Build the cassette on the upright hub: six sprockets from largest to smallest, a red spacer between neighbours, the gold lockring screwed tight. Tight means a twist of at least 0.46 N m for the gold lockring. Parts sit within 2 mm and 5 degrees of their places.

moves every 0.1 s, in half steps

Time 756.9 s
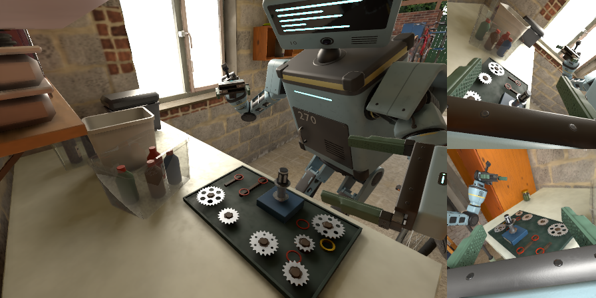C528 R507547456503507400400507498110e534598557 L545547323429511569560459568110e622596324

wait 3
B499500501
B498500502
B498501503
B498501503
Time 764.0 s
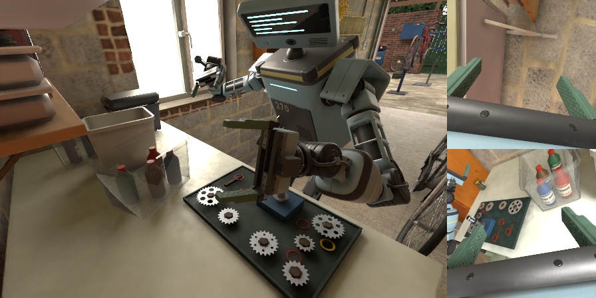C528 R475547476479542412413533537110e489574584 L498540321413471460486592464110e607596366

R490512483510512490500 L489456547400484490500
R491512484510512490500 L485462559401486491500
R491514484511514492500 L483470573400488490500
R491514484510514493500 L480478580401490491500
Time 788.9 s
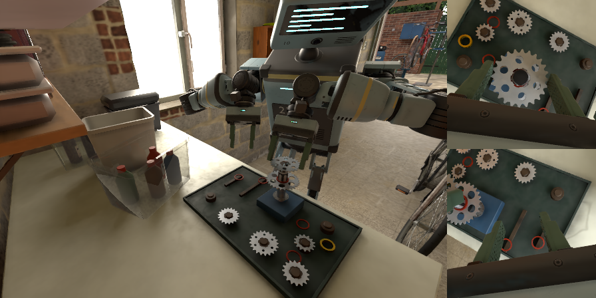C528 R511577399489582443402501520051e463559478 L540578373469583453417500556079e627545368

L498512504
L498506500
hold
L500500500
hold
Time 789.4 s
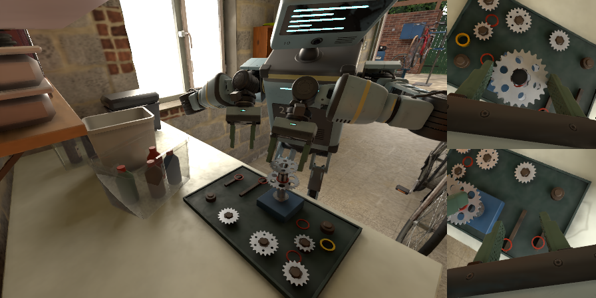C528 R511577399489582444402501520051e463559478 L539580373469583454417500556079e626546368

L500502498
L498506496
L498508496
L498508500
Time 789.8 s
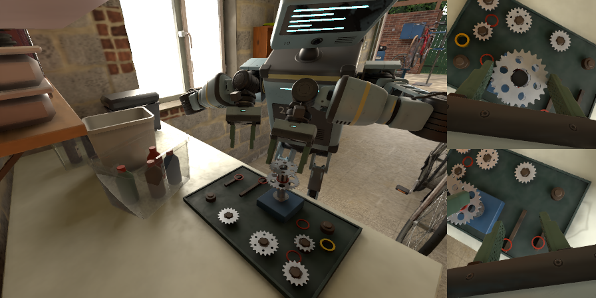C528 R511577399489582444402501520051e463559478 L539581372469583454417500556079e626546368

L500506500
L500506500
L500508500
L500510500
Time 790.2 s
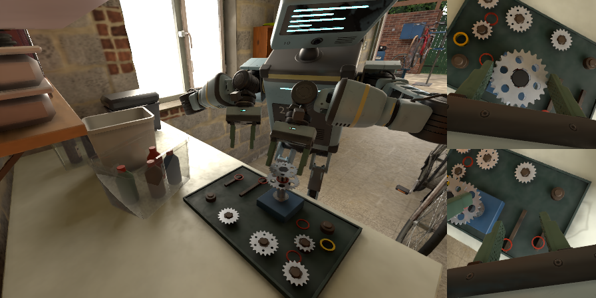C528 R511577399489582444402501520051e463559478 L539583373469583454417500556079e626547368

L500510500
L500510500
L500510500
L500510500
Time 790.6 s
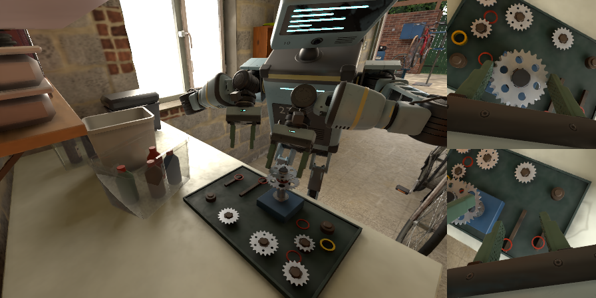C528 R511577399489582444402501520051e463559478 L539585373468583454417500556079e626548368

L500510500
L500510500
L500510500
L500510500
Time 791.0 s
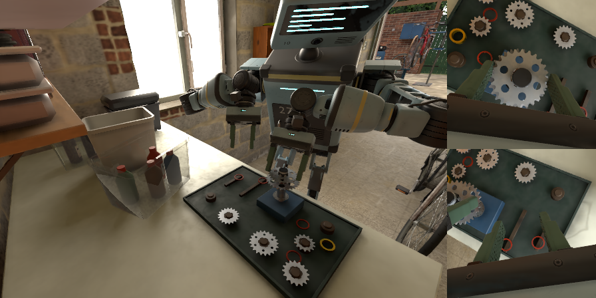C528 R511577399489582444402501520051e463559478 L539587373469583454417500556079e626550368

L500510500
L500510500
L500510500
L500510500
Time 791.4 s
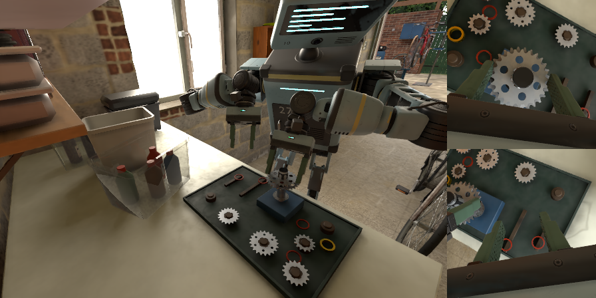C528 R511577399489582444402501520051e463559478 L539590373469583454417500556079e626551368

L500508500
hold
hold
hold
L500500500500500500500
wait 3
R500494500 L500500500500500500511
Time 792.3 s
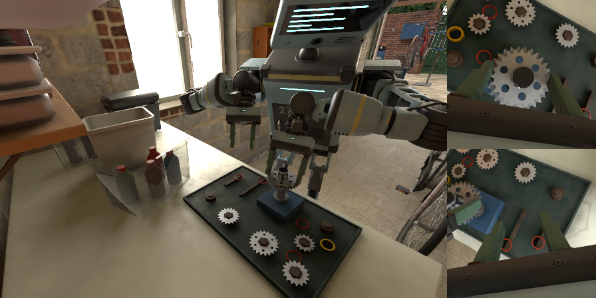C528 R511577399489582444402501520051e463559478 L539590373469583453417500556079e626551368

R500488500
R504488500500502500500
R510494502
R516506503502502500500
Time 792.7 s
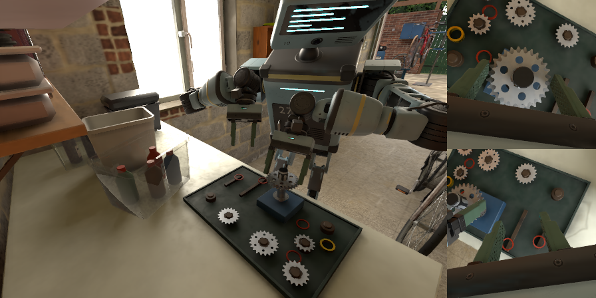C528 R512575399488582444402501521051e464558476 L539590372469583453417500556090e626551368

R520520505502504500500 L500498500
R524534505502506500500 L500486500
R528542507502508500500 L502472498
R528544507502508500500 L516456493
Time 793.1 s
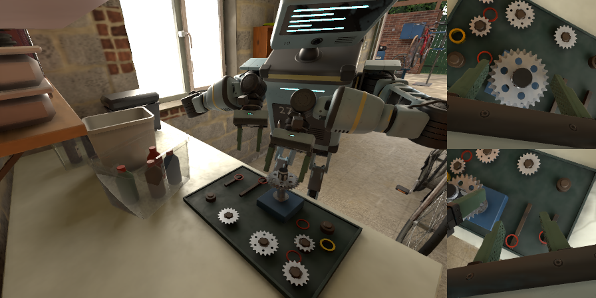C528 R517581400486583446403500526051e466562473 L539587372468583453417500556090e626550368

R528544507502508500500 L535448486500502500500
R530546507502508500500 L563458473500504500500
R530546507500508498500 L586476464500506500500
R528546507502508498500 L596486460
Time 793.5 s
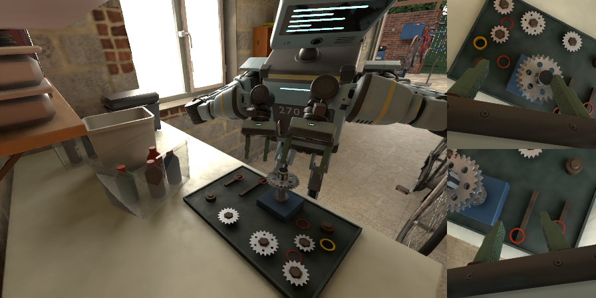C528 R522590401483583447405500531051e470568470 L549579368468582454418500558090e641546366

R526544505502508500500 L590492462500504500500e608494507
R522544505502506500500 L575492469498504500500
R518538505502506500500 L557494477
R512532503e508508494 L539498484500502500500
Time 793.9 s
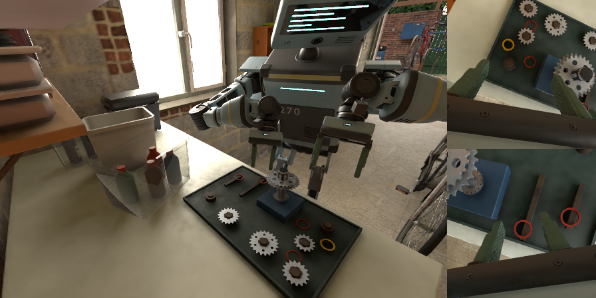C528 R528601403481584450407500537051e474573467 L569577360465582454420500561090e661546368

R508526502500504500500e502496494 L528498489
R502522500e498492498 L514498493
R500516500e498492500 L504500498
R498512500e498498502
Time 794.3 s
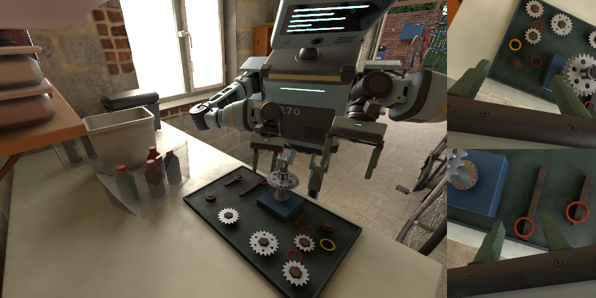C528 R529606403479584450408500538051e474572467 L573576359465582455421500561090e666546369

R500512500e500502502
hold
R500502500
R500502502
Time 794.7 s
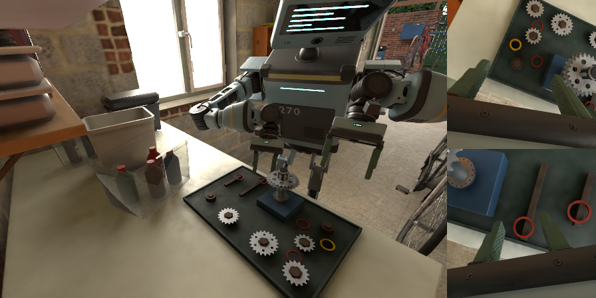C528 R529607403480584450408500538051e474572467 L573577359465582455421500561090e666546369

hold
R500502500
R500512500
R502522500
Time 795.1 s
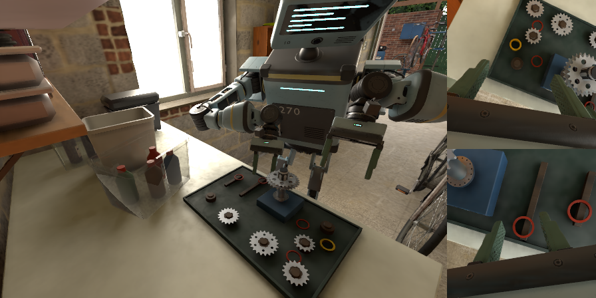C528 R529609403480584450408500538051e474573467 L573577359465582455421500561090e666546369

R502524500
R500522500
R500518500
R500514500
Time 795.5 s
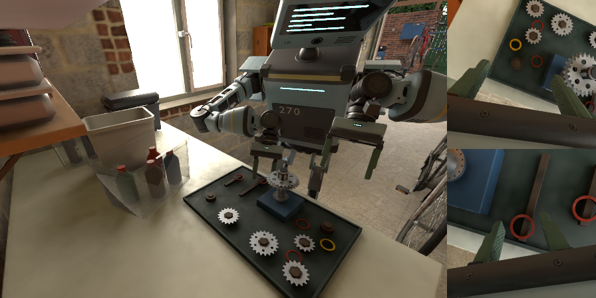C528 R529614403480584450408500538051e474576468 L573577359465582455421500561090e666546369

R500508500
hold
hold
R500500500500502500478
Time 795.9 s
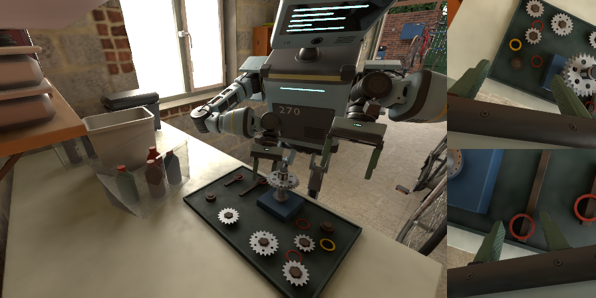C528 R530615403480584450408500538051e475576469 L573576359465582455421500561090e666546369

hold
hold
hold
R500492500500498500500
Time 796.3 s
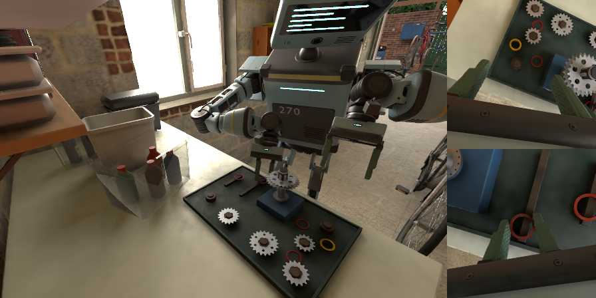C528 R530615403479584450408500539034e475576469 L573577359465582455421500561090e666546369

R500478498
R502458492500494500500
R507440482500488500500
R511424469500482500500
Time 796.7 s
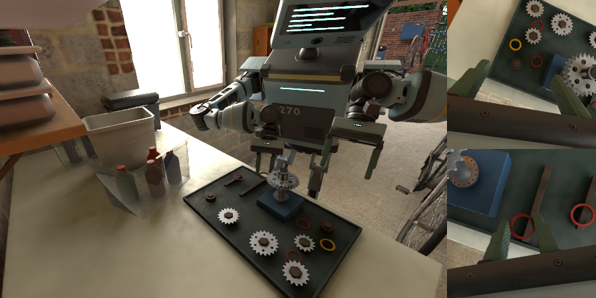C528 R530606401482584449406500534034e474572466 L573576359465582454421500561090e666546369

R512416457502478500500e501444472
R514412449500476500500e505440470
R516412447500476500500
R517418441500476500500
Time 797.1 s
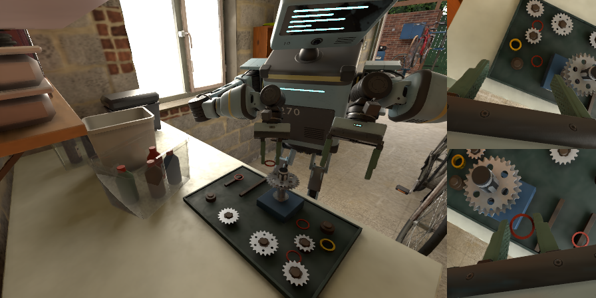C528 R533587390491584447401500517034e476560460 L573577359465582455421500561090e666546369

R521432431500476500500
R521458427498478498500
R519488433498482498500
R512512455498488500500
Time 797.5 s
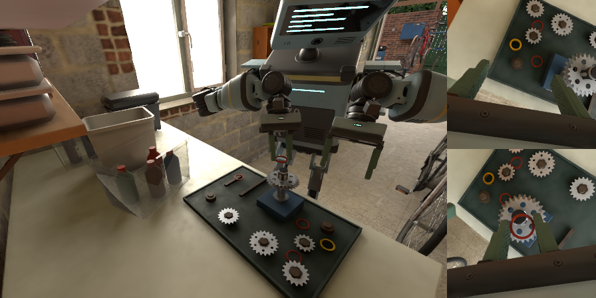C528 R538577375500585447400501500034e482554453 L573577359465582454421500561090e666546369

R507524480
R502520494
R500510500500500500500
hold
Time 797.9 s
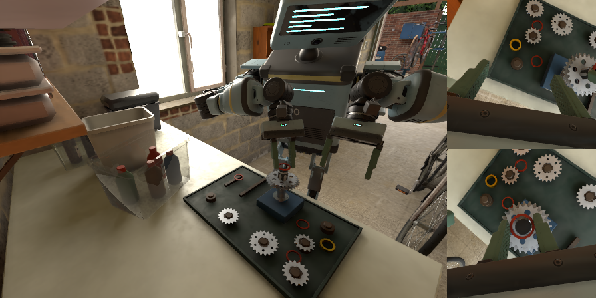C528 R539580373501584446400500498034e483555452 L573576359465582455421500561090e666546369

hold
hold
R498502500506500502500
R498506500518500503500
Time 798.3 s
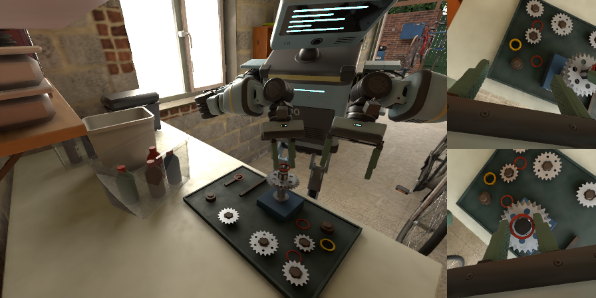C528 R538581373501585448400500498034e484555452 L573576359465582454421500561090e666546369

R500510500522500505500
R500512500520500505500
R500510500514500503500
R500508498
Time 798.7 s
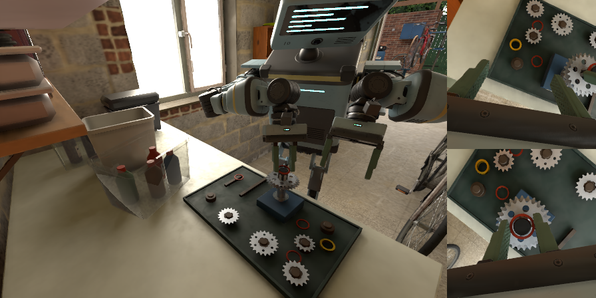C528 R539583373499592461400497498034e488553448 L573577359465582454421500561090e666546369

R500508498502500500500
R500508500
R500506502
R498502504
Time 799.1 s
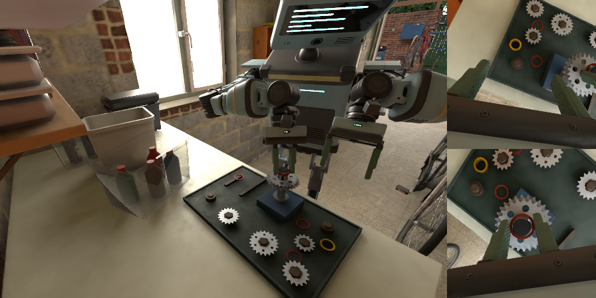C528 R539584373499592462400498498034e488553448 L573577359465582455421500561090e666546369

R498500504494500498500
R498502502484500497500
R498502502478500497500
R500504502480500497500
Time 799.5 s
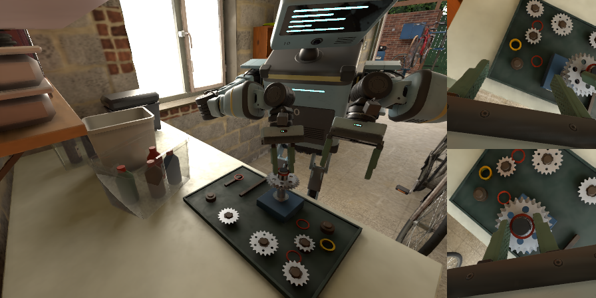C528 R538585373501586450400500498034e484556451 L573576359465582455421500561090e666546369

R500506502488500497500
R500510500496500498500
R500514500500500500500
R500518500
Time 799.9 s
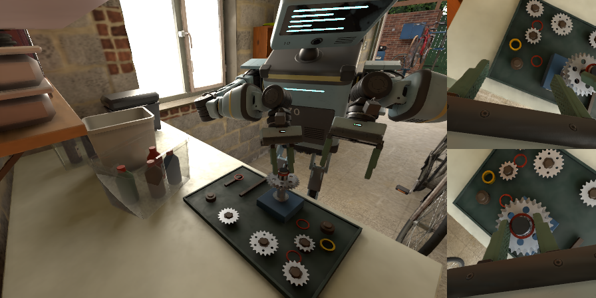C528 R538585373502584446400501498034e482558453 L573576359465582454421500561090e666546369

R500518498
R500518498
R500514498
R500516498
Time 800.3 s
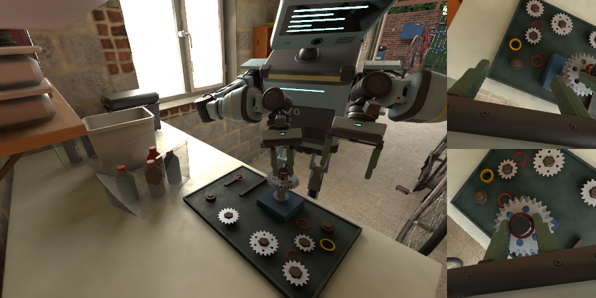C528 R538587373501584446400500498033e483559453 L573576359465582454421500561090e666546369

R500518498
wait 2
R500514500
hold
R500500498500500500500
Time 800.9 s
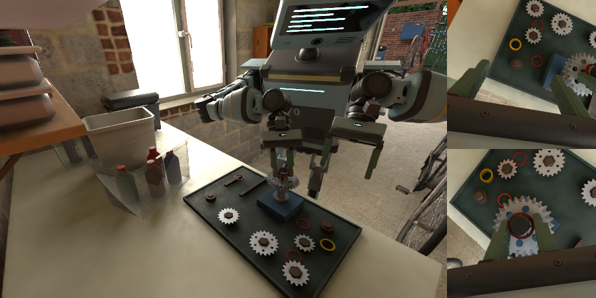C528 R538588373501584445400500498033e482560454 L573577359465582454421500561090e666546369

hold
hold
hold
R500500498500500500511 L500494500
L500488498
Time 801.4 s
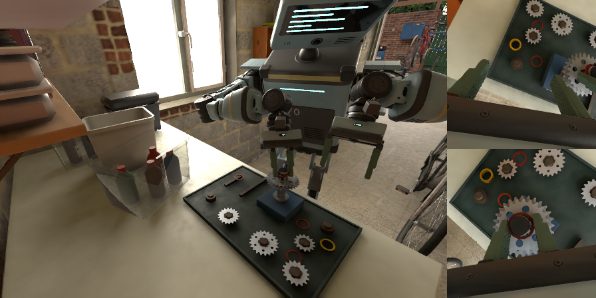C528 R538588373501584446400500497037e483560453 L573576359465582454421500561090e666546369

L498486498
L494486498
L486492495500502500500
R500498502 L478500491502504498500
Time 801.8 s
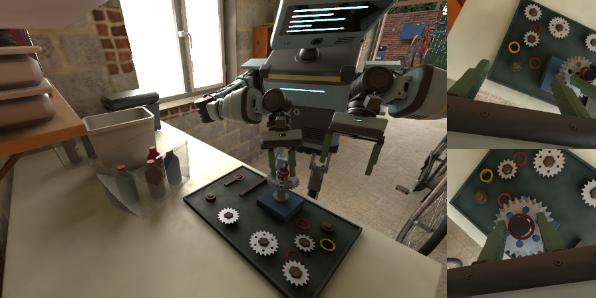C528 R538588373501584446400500497044e483560453 L571573358465582455421500562090e664545369

R500492502502502500500 L471508489502506498500
R498478502502502500536 L465514488502506498500
R494454506500506500500 L463518486502506498500
R483436517498512500500 L461520484502508498500
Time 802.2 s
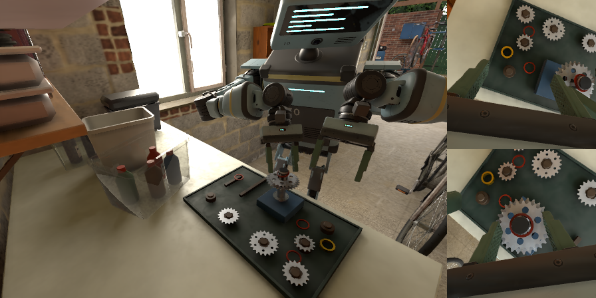C528 R538584373501584446400500499059e483557453 L565575356465583457424500565090e658546367

R462448542498516500500 L461522484502508498500
R441470567500518500500 L461522486502506498500
R429486577498518500500 L459522488502506498500
R427494579498518500500 L461522486502508498500
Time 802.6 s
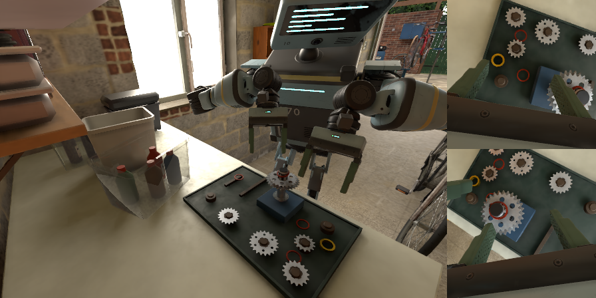C528 R526574386493583445401500513080e473554462 L555581352464585461428501569090e650548366

R428500581498518500500 L461522484502508498500
R430502581500518500500 L461522484502508498500
R428502581500518500500 L461522486502508496500
R429502579500516500500e456496588 L461522486502508498500e466500502
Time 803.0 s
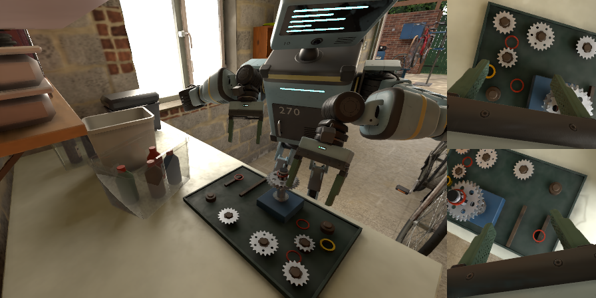C528 R511573404485582445404501527080e462555479 L547586348464586465432501574090e642551366

R439502569500514502500e466494580 L461522486502506498500
R454500554500512502500e475496565 L461520486502506498500
R468502535500508500500 L461522484502508498500
R479500521 L463522484502508498500
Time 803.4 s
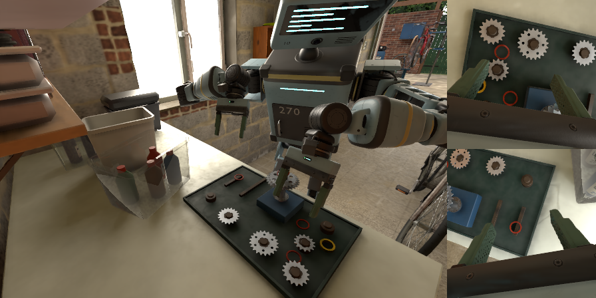C528 R500574417480582446406500535080e456554494 L538590345463588469437501577090e634551367

R490500510 L463522484502506498500
L461522486502506498500
L461524486502508498500
L463522486502508498500
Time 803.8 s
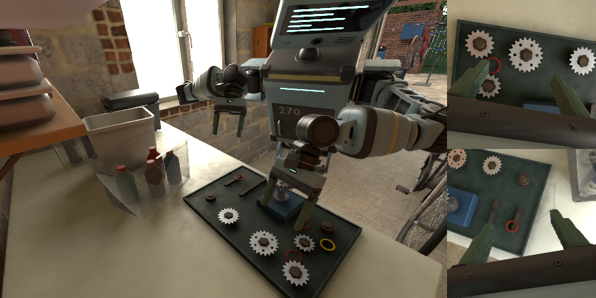C528 R498574418480582446406500535080e455554496 L529596341463589473441500581090e625553368

R500500500 L463522486502506498500
L467524487502506498500
L473524489502506498500
L480522491500506498500
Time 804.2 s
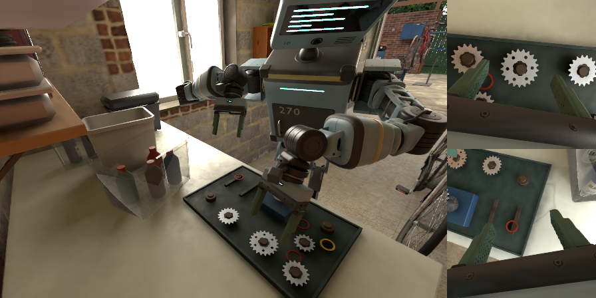C528 R498574418480582446406500535080e455554496 L522601339464590476445500584090e616555371

L486520495500504498500
L492518498
L498516498500502500500
L500514500
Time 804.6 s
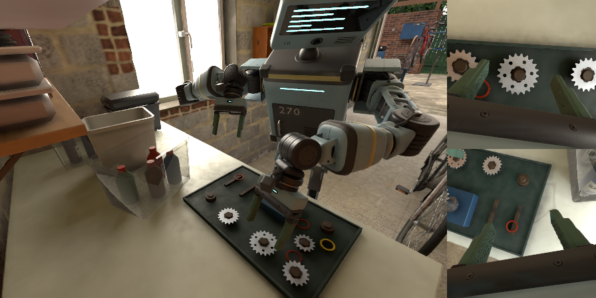C528 R498574418480582446406500535080e455554496 L520605338464591477447500585090e613557372

L500512500
L500508500
L500504500
hold
